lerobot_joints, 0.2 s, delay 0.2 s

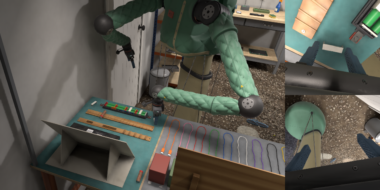R joints 83 -17 146 138 -50 -50 -121, 226 -394 86, -29 0 -96, -19 -98 6, 110. L joints 24 58 -71 127 39 -78 39, 417 244 22, 0 0 -100, -50 -87 0, 60. Torso joints 917. Base. Camera 1153 1152 1004, -47 -68 -57, -84 53 6
{"right_j1.pos": 83.2, "right_j2.pos": -16.9, "right_j3.pos": 146.3, "right_j4.pos": 138.3, "right_j5.pos": -50.3, "right_j6.pos": -49.9, "right_j7.pos": -120.5, "right_grip.pos": 100, "left_j1.pos": 23.7, "left_j2.pos": 58.1, "left_j3.pos": -71.4, "left_j4.pos": 126.9, "left_j5.pos": 39.2, "left_j6.pos": -78.5, "left_j7.pos": 38.5, "left_grip.pos": 55, "t1.pos": 916.8, "forward.pos": 0.0, "left.pos": 0.0, "turn_left.pos": 0.0}

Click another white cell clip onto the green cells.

{"right_j1.pos": 83.2, "right_j2.pos": -16.9, "right_j3.pos": 146.3, "right_j4.pos": 138.3, "right_j5.pos": -50.3, "right_j6.pos": -49.9, "right_j7.pos": -120.5, "right_grip.pos": 100, "left_j1.pos": 23.7, "left_j2.pos": 58.0, "left_j3.pos": -71.4, "left_j4.pos": 126.9, "left_j5.pos": 39.3, "left_j6.pos": -78.7, "left_j7.pos": 38.5, "left_grip.pos": 32, "t1.pos": 916.8, "forward.pos": 0.0, "left.pos": 0.0, "turn_left.pos": 0.0}
